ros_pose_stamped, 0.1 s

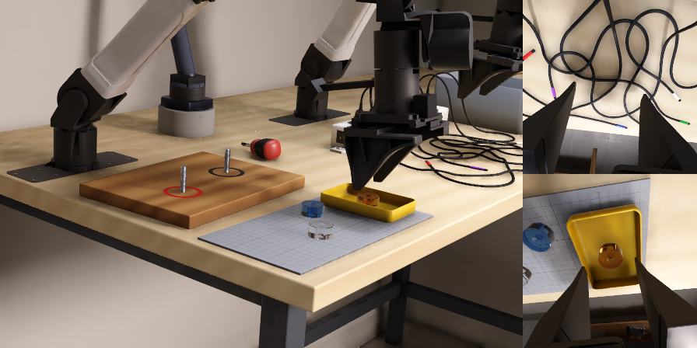R 467 -143 46, 13 -1 -99, -7 100 -1, 56. L 400 296 109, -6 -1 -100, 6 100 -2, 75. Camera 1040 -1112 353, -59 76 -27, 78 63 6
right_pose: {position: {x: 0.4668, y: -0.1431, z: 0.0464}, orientation: {x: -0.035, y: 0.997, z: -0.005, w: 0.067}}
right_gripper: {position: 0.0556}
left_pose: {position: {x: 0.3997, y: 0.2963, z: 0.1093}, orientation: {x: -0.028, y: -0.999, z: 0.008, w: 0.029}}
left_gripper: {position: 0.0750}

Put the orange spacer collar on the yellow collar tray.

right_pose: {position: {x: 0.4587, y: -0.1449, z: 0.0786}, orientation: {x: -0.033, y: 0.997, z: -0.005, w: 0.068}}
right_gripper: {position: 0.0750}
